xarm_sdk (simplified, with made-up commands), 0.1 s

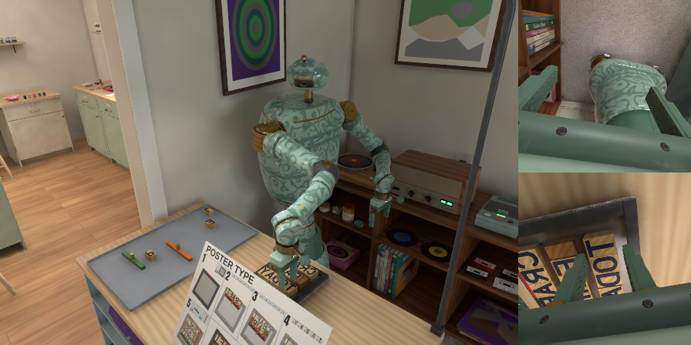R 461 -516 918, 0 0 -100, 9 -100 0, 44. L 331 208 762, 0 0 -100, 0 -100 0, 110. Base. Camera 1102 -1137 1711, -70 57 -42, 65 76 -4
right.set_servo_cartesian([460.8, -515.9, 917.6, -179.9, 0.1, 5.0])
right.set_gripper_position(339)
left.set_servo_cartesian([331.3, 207.6, 762.1, 180.0, 0.1, 0.0])
left.set_gripper_position(850)
base.move(0.0, 0.0, 0.0)

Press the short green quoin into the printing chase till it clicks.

right.set_servo_cartesian([428.7, -535.6, 925.1, -179.9, 0.1, 11.0])
right.set_gripper_position(208)
left.set_servo_cartesian([331.1, 207.3, 762.2, 180.0, 0.0, 0.0])
base.move(-0.2, -0.2, 0.0)
